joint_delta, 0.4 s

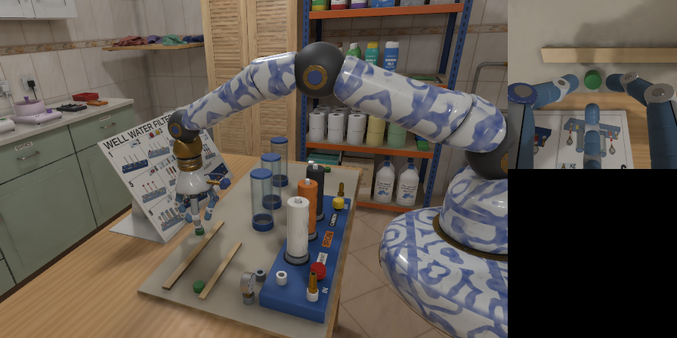R joints -6 61 -7 57 7 62 -61, 669 26 855, -2 0 -100, 50 87 -1, 35, tips 0 -25 146, 22 13 147, -22 12 146. Torso joints 540. Base. Camera 259 619 1308, 35 -84 -41, -93 -37 -4

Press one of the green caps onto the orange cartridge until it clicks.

R501500501509501485499501t500500500i500500500m500500500 B500500500
